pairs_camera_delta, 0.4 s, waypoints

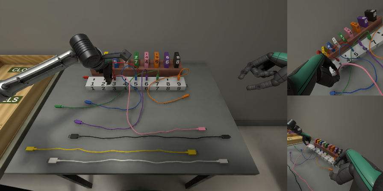R 309 -43 409, -58 50 64, -33 -86 38, 13, tips 15 27 124, 15 66 125, 6 44 74, -10 41 66, -21 39 59. L -141 -67 570, -2 66 75, 2 76 -66, 4, tips 14 -34 124, 15 -61 126, 7 -45 62, -10 -43 56, -22 -42 51. Base. Head 0 44. Camera 519, 0 -65 -76

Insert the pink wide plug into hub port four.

R: position x=+0 y=+0 z=+0 rotation rx=-0.1 ry=+0.0 rz=+0.0 grip=+1 thumb thumb_x=+0 thumb_y=+0 thumb_z=+0 index index_x=-1 index_y=+1 index_z=+0 middle middle_x=+0 middle_y=+0 middle_z=-1 ring ring_x=+0 ring_y=+0 ring_z=+0 little little_x=+0 little_y=+0 little_z=+1 | L: position x=+51 y=-33 z=+68 rotation rx=+0.5 ry=+10.8 rz=-9.6 grip=-4 thumb thumb_x=+3 thumb_y=-20 thumb_z=-7 index index_x=+3 index_y=+19 index_z=-7 middle middle_x=+0 middle_y=+0 middle_z=+1 ring ring_x=+0 ring_y=+0 ring_z=+0 little little_x=+1 little_y=+0 little_z=+1 | base forward=+0 left=+0 turn_left=+0.0
